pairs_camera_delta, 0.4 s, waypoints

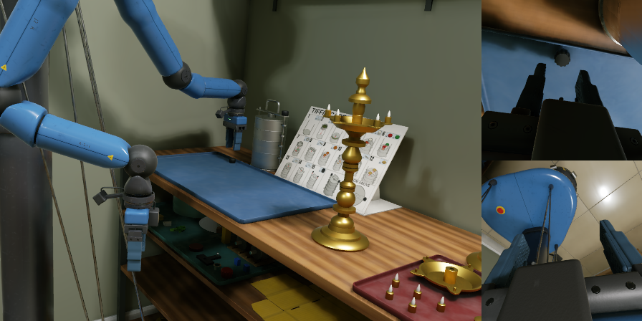R -240 219 1095, -9 97 23, 11 24 -96, 94. L -31 -58 1880, -9 97 24, 59 24 -77, 41. Base. Camera 1308, 8 -97 -24

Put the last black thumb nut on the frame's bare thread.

R: position x=+0 y=+0 z=+0 | L: position x=-2 y=+50 z=+14 rotation rx=+0.1 ry=-0.5 rz=-0.2 | base forward=+0 left=+0 turn_left=+0.0
